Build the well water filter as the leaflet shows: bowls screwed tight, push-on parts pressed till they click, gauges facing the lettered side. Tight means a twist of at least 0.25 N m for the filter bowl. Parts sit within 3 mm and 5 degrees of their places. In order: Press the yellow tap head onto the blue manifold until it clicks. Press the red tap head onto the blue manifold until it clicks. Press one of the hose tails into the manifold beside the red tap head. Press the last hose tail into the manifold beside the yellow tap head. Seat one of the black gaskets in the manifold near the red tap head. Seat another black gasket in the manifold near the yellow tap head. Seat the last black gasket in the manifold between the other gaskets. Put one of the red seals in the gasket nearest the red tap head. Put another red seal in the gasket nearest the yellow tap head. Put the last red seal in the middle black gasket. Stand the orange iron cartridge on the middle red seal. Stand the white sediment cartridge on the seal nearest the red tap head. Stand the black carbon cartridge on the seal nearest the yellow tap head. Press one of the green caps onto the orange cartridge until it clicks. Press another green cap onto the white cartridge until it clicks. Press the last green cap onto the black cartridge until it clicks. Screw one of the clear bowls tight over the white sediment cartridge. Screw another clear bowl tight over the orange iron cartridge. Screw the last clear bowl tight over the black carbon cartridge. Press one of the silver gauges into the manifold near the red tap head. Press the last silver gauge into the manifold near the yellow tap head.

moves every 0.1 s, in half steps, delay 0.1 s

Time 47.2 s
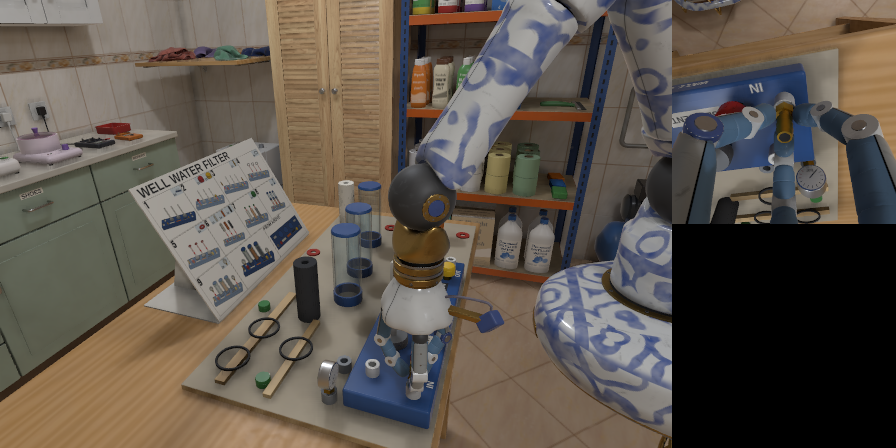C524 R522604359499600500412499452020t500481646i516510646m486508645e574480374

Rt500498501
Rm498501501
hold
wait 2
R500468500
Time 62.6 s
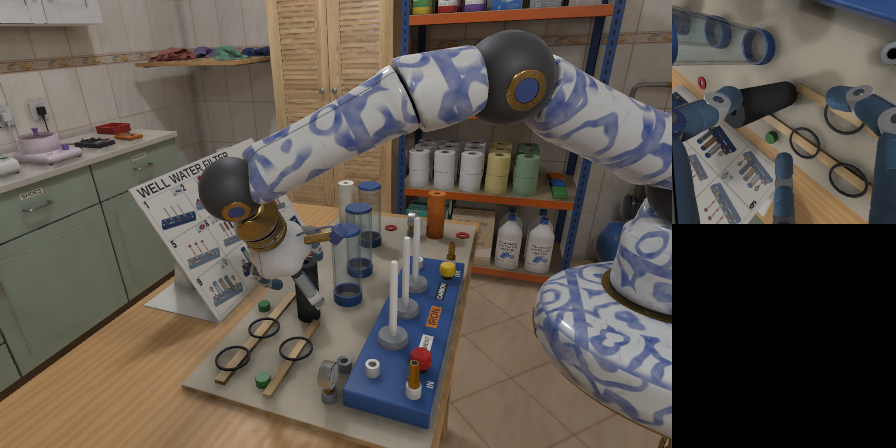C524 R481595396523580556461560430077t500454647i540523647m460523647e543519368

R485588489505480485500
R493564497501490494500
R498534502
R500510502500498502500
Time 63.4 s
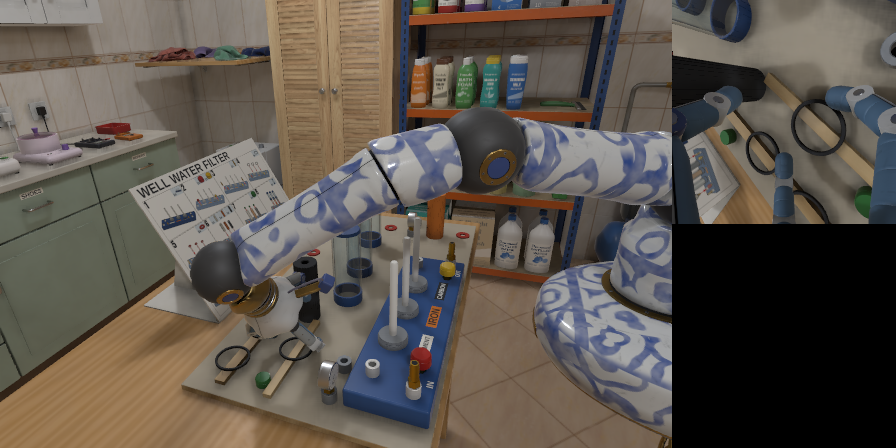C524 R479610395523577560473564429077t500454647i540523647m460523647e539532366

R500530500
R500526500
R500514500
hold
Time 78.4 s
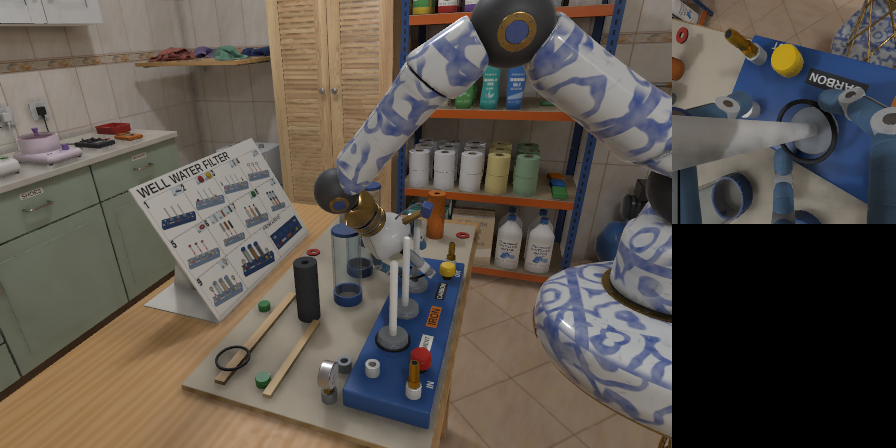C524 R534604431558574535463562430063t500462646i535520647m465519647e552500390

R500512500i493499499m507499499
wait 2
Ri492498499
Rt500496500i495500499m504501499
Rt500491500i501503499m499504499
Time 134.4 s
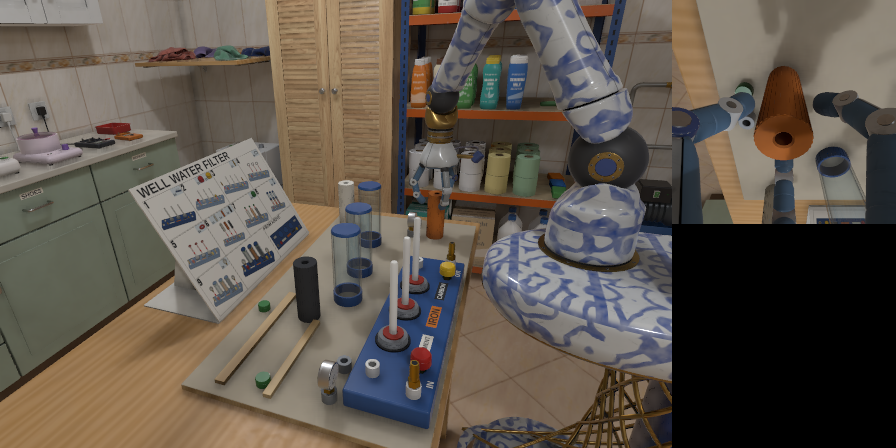C524 R559597500500600500422500437055t500465647i531518646m469518647e577477446

Rt500506500i496498500
Rt500506500i496498500m505497500
Rt500506500i496498500m505497500
Rt500506500i496497500
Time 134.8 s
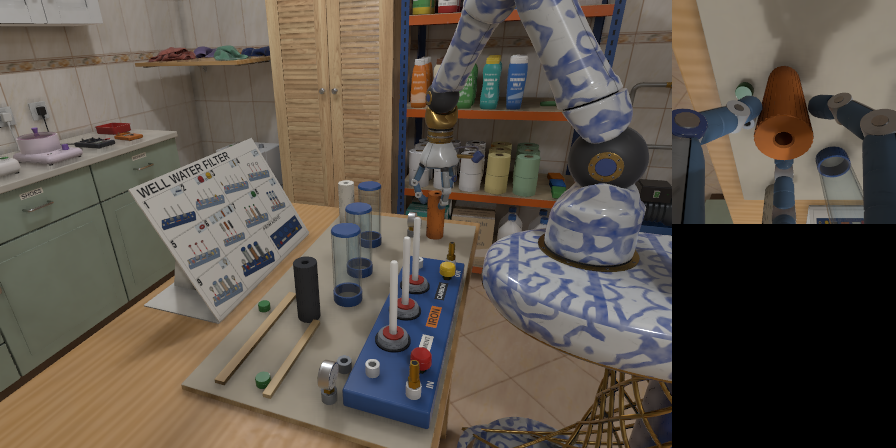C524 R559597500500600500422500437042t500472647i526515646m475515647e577477446

Rt500502500i500499500m501499500
Rt500508497i492495497m509495496
Rt500514494i484490493m517490492
Rt500519491i477487489m523487488
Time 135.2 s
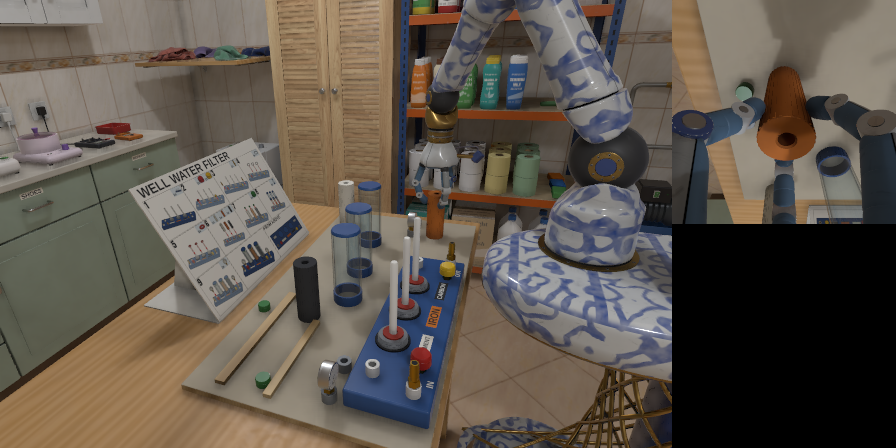C524 R559597500500600500422500437037t500475647i524514646m477514646e577477446

Rm521487489
Rt500517492
Rm520486489
hold
hold
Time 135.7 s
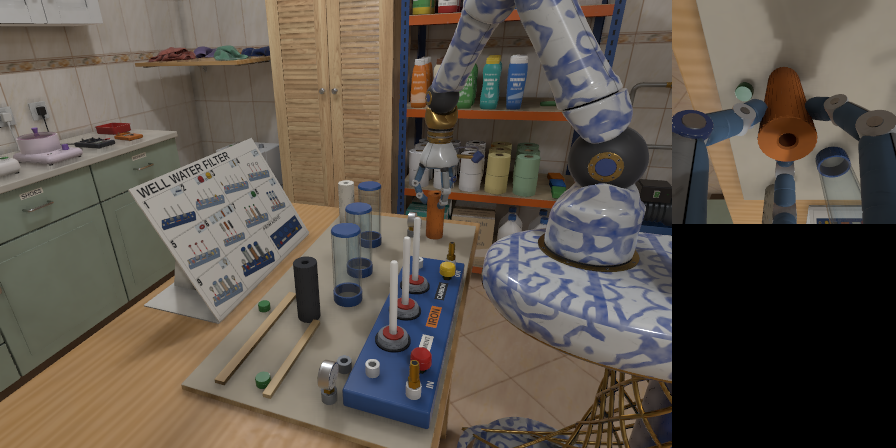C524 R559597500500600500422500437036t500476646i524514646m477514646e577477446

R500466500
R498430498
R496400493
R495384487
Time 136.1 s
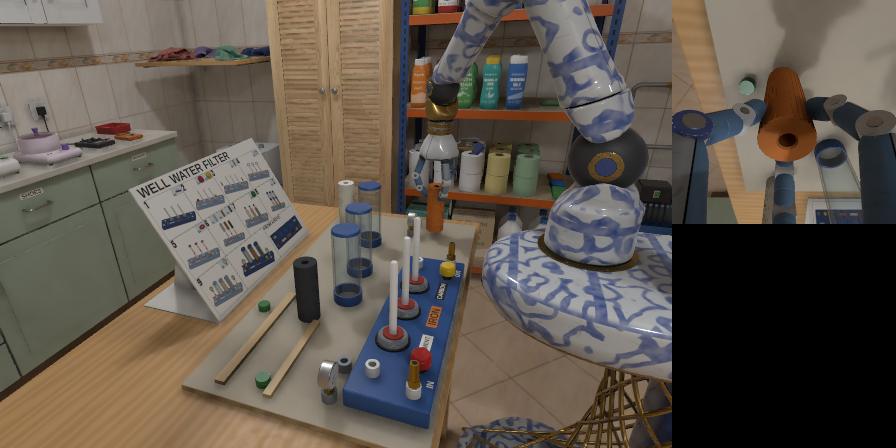C524 R558587500500600500422500437036t500476646i524514646m477514646e584473440

R491378479
R487382468
R482388453
R476396438
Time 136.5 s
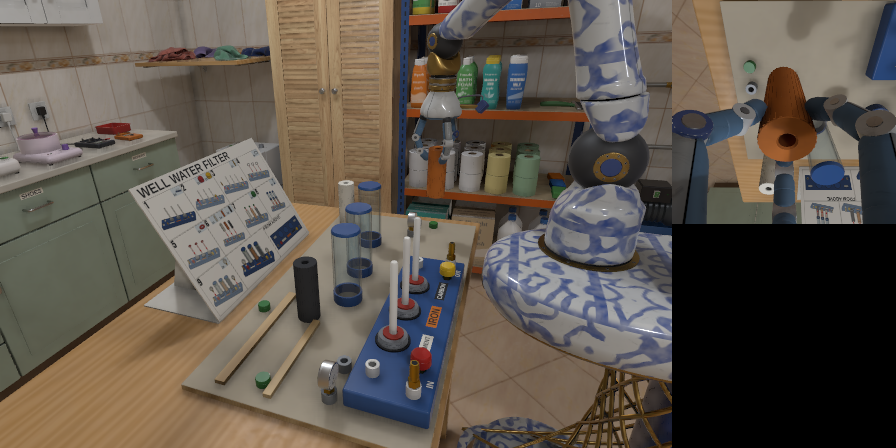C524 R556561494500600501422500437036t500476646i524514646m477514646e599468430

R471412420
R466428407
R461450396
R459470386
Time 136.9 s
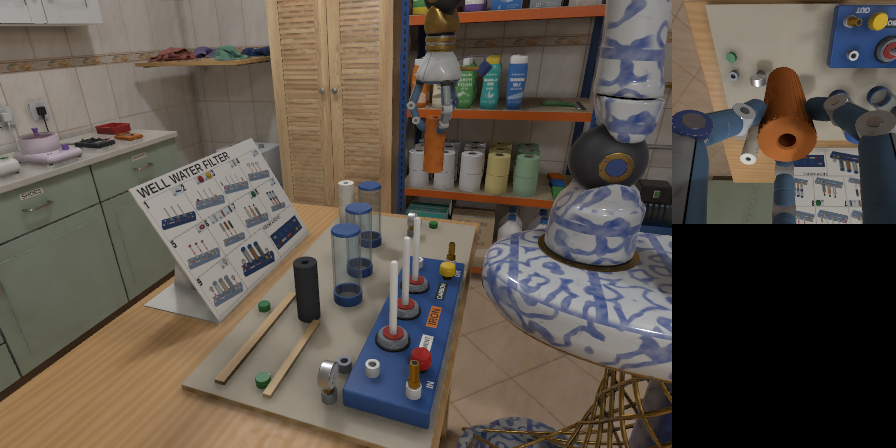C524 R550543476500600501422501438036t500476646i524514646m477514646e612467424

R458490382
R456502381
R458510380
R458514380
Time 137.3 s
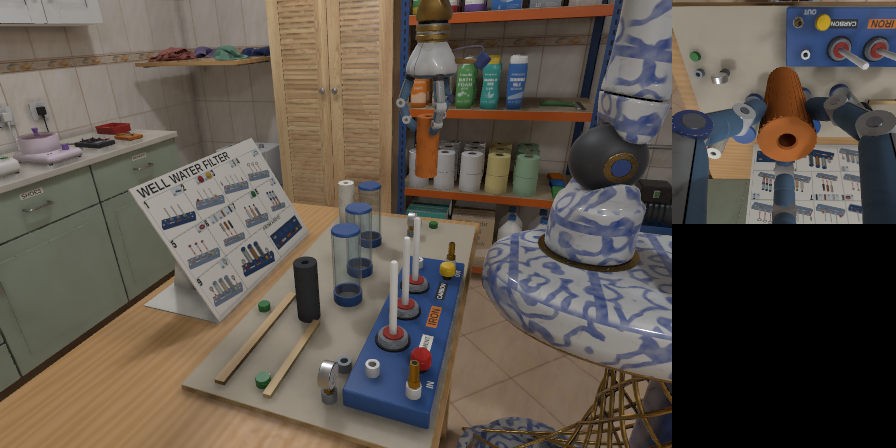C524 R541541451500600501422501437036t500476646i524514646m477514646e615467422

R458516382
R458516382
R460514382
R462514388
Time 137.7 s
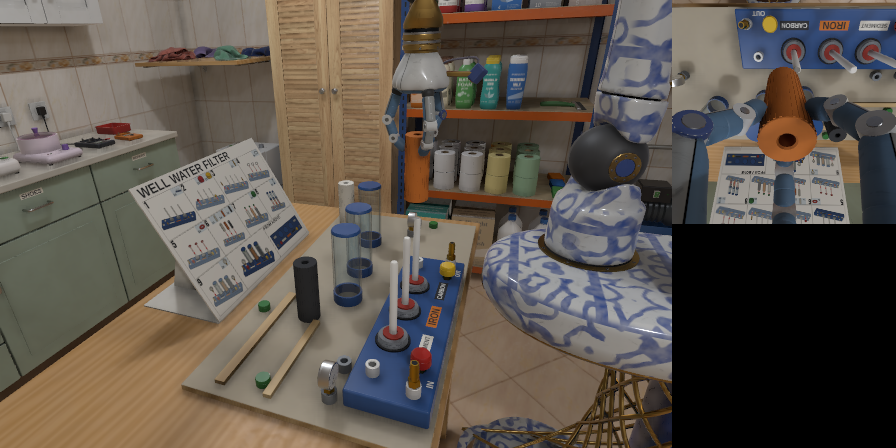C524 R531545423500600501422501437036t500476646i524514646m477514646e610466421

R468512409
R478510433
R488504464
Rt500516493i478488488
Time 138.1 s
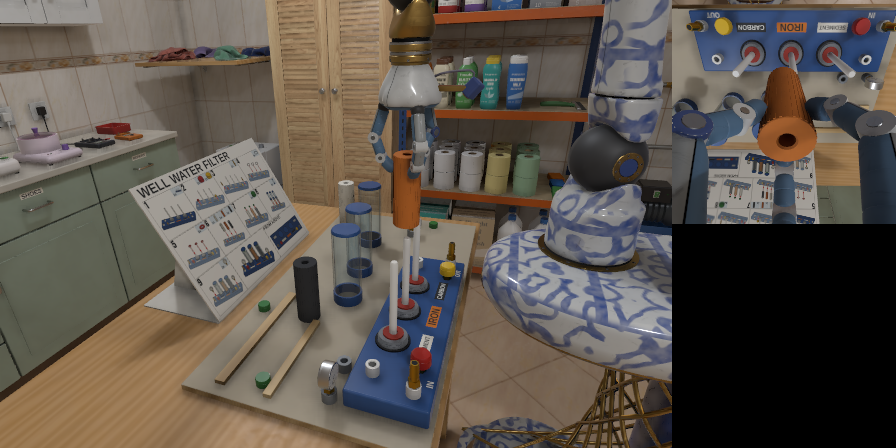C524 R526547408500600501422501437036t500476646i524514646m477514646e604467419

hold
hold
R504514499496500501500
R508528500492502502500
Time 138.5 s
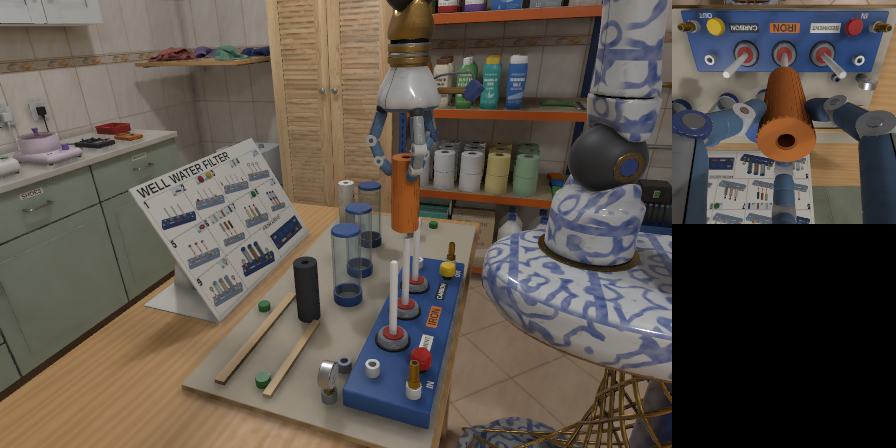C524 R526548407500600499422499437036t500475646i523514646m477513646e604467419

R507530503
R502532502
R500550500
R500568500
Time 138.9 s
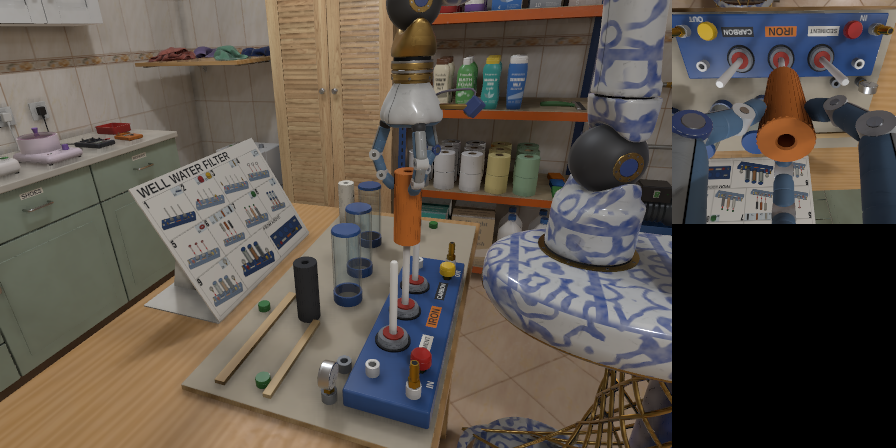C524 R527557408499600497422497438036t500475646i523514646m477513646e602467419

R502578500
R502582500
R502578500
R502572500
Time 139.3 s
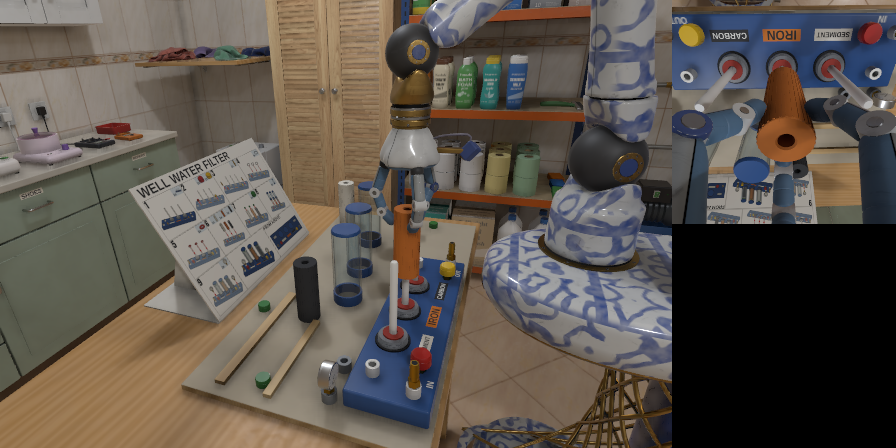C524 R527573408500600497422498438036t500475646i523514646m477513646e594468419

R502554500
R500534500
R500514500
Ri479488489m522488489
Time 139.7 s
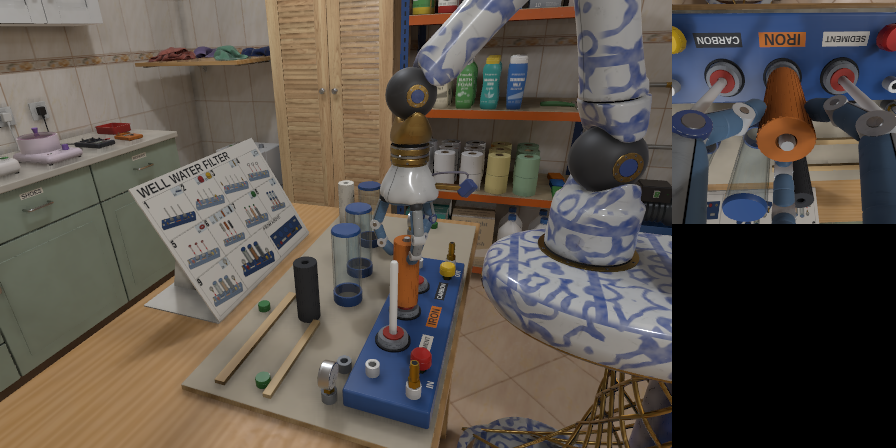C524 R526584408499600497422498438036t500475646i523514646m477513646e588469418

R502500502
hold
R500500500t500512495i484491493m516491493
Rt500504499i494497498m506496498
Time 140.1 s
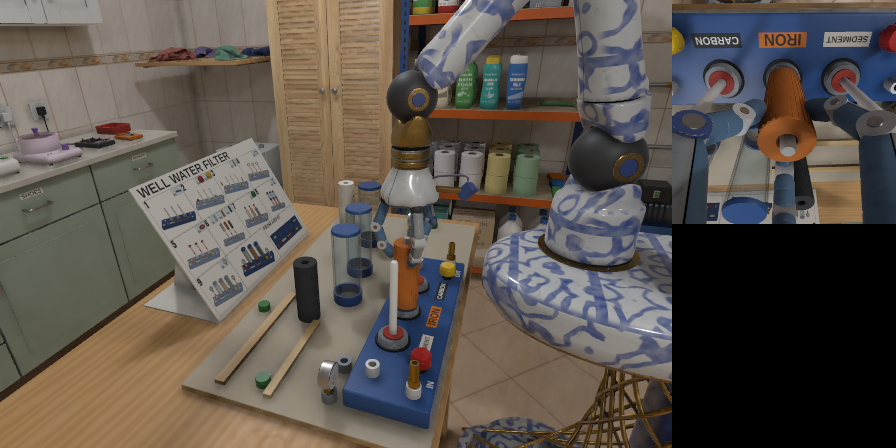C524 R527584408499600497422497438039t500474647i525515646m476514646e588469418

Rt500499500i500501500m499500500
Rt500499500i501501500
Rt500498500i501501500m498501500
Rt500498500i501501500m498501500
Rt500493500i504502500m495503500
Rt500493500i506503500
Ri505502500
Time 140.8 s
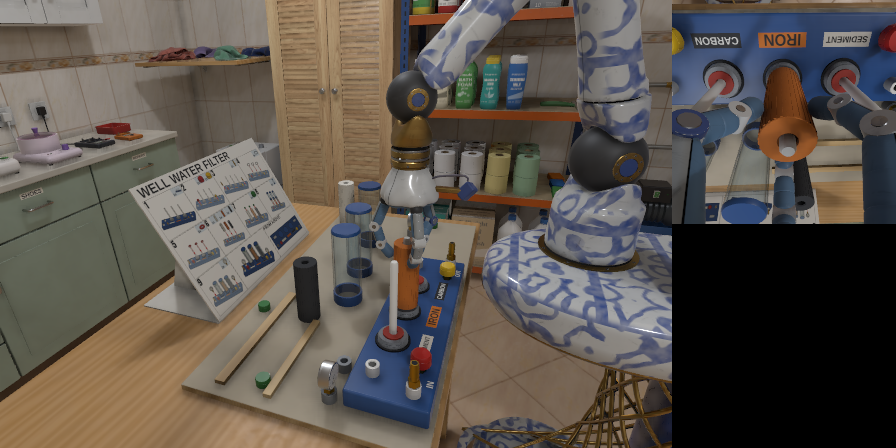C524 R527584408499600497422497438047t500470647i527517646m473516647e588469418

Ri501500500
hold
Ri499499500
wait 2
R500470500
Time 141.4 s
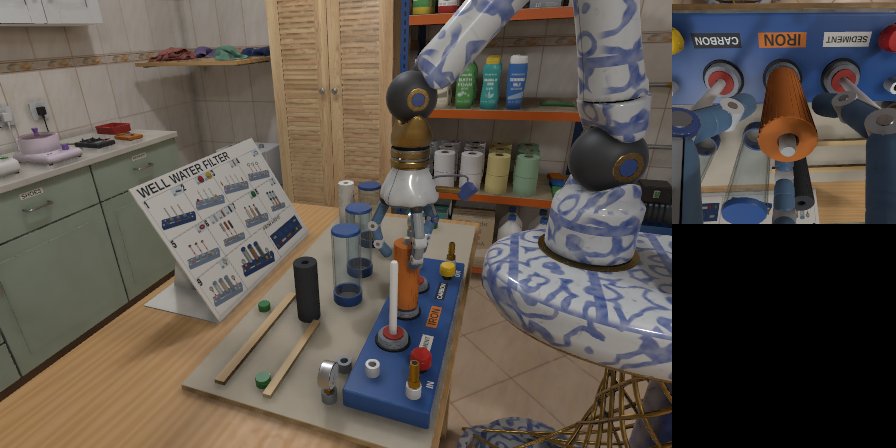C524 R527584408499600497422497438053t500466647i530517646m470517647e588469418

R500440502t500499500i501500500m499500500
R499432513
R492438528t500499500
R484448559
